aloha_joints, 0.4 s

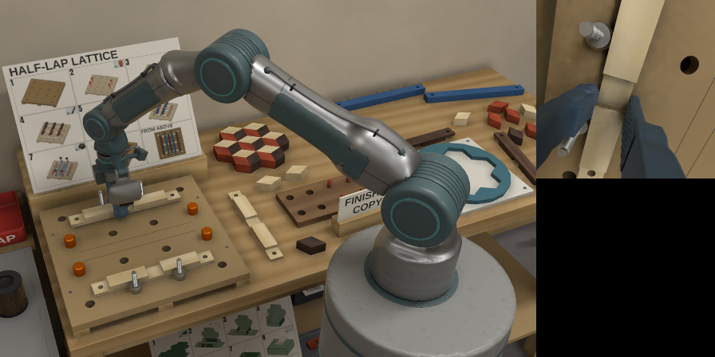R joints -37 62 68 0 50 -53, 579 421 53, -1 -1 -100, -100 0 1, 31. Torso joints 298. Base. Camera -657 631 1077, 72 -34 -60, -41 -91 2
[-0.654, 1.090, 1.183, 0.000, 0.874, -0.922, 0.34, 0.298, 0.000, 0.000, 0.000]

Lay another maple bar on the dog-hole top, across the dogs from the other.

[-0.654, 1.098, 1.178, -0.001, 0.873, -0.920, 0.46, 0.298, 0.000, 0.000, 0.000]
